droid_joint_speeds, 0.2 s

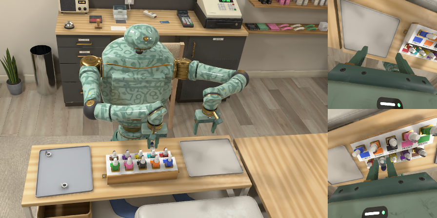R joints 93 2 -73 79 129 -132 -56, 492 54 179, 0 0 -100, -2 -100 0, 22. L joints 114 61 -93 114 142 -120 98, 443 309 213, 0 0 -100, 6 -100 0, 80. Torso joints 319. Base. Camera 1553 -163 1268, -76 18 -62, 15 98 9

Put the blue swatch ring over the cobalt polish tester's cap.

[0.06, -0.54, 0.11, -0.82, -0.19, -0.02, -0.39, 1.00, 0.00, -0.01, 0.00, 0.00, 0.00, 0.00, 0.01, 0.28, 0.000, 0.000, 0.000, 0.00]
